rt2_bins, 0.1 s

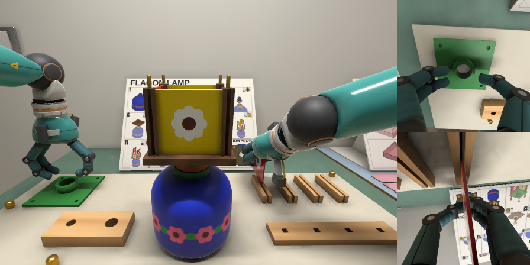R 657 -148 68, 77 9 -63, -6 100 7, 0, tips 0 -7 146, 12 7 147, -12 8 147. L 599 313 49, 0 0 -100, 0 -100 0, 48, tips 0 34 130, 12 -32 131, -12 -32 131. Base. Head 0 17. Camera 199 0 281, 96 0 -30, 0 -100 0

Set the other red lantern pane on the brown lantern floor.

0 128 129 127 128 128 128 255 128 128 128 128 128 128 128 128 128 128 128 128 128 128 128 157 128 128 128 128 128 128 128 128 128 128 128 128 128 128
